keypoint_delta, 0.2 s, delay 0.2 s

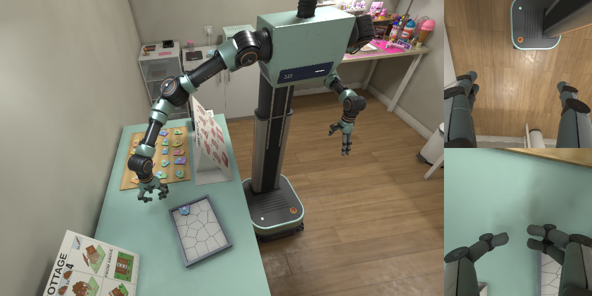R -349 879 600, 1 100 0, 94 0 35, 26, tips 0 -22 130, 12 21 131, -12 21 130. L 561 845 891, -3 100 0, -17 0 99, 126, tips 0 75 145, 12 -74 147, -12 -74 147. Base. Camera 930, -4 69 72, 100 5 0

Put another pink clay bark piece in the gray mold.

R491500503503499503495500500t500500500i500500500m500500500 L501500500 B500500500
